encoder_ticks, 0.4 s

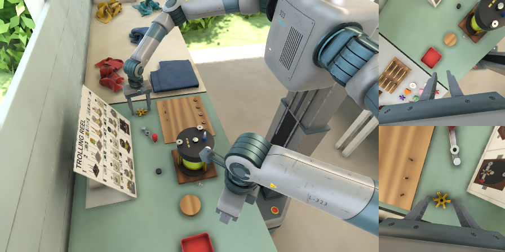R joints 70 36 -101 79 -103 65 -54, 644 -266 15, 0 0 -100, 98 20 0, 77. L joints 109 76 -117 124 89 -80 7, 453 431 265, 0 0 -100, -63 -77 0, 31. Torso joints 865. Base. Camera 626 639 874, -18 -65 -74, -97 23 3
2844,2461,903,2947,879,2788,1429,77,3287,2917,718,3460,3058,1132,2132,31,865,0,0,2048

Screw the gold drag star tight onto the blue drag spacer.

2837,2455,902,2935,878,2781,1425,20,3287,2917,718,3460,3058,1132,2132,31,865,0,0,2048
